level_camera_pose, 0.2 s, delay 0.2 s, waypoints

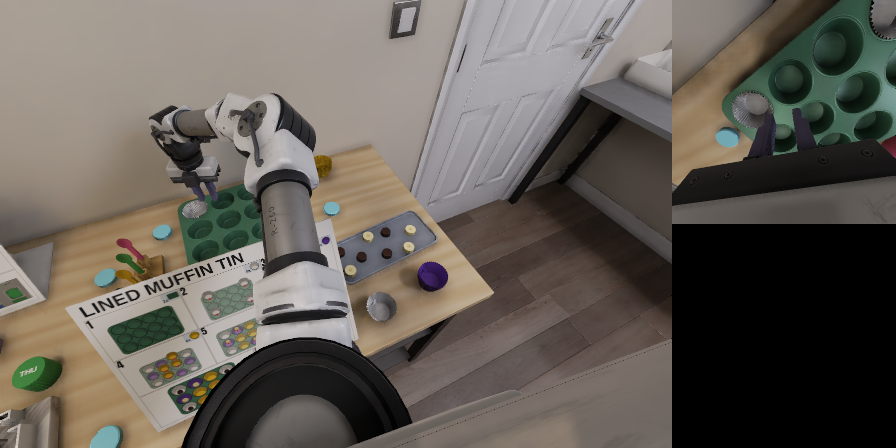R -358 580 551, 0 100 1, 100 0 6, 25. Base. Head -16 52. Camera 668, 0 79 61, 100 0 0
R411645388500600501600500506025 B500500500 E500500

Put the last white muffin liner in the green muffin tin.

R424641387500600500600500508025
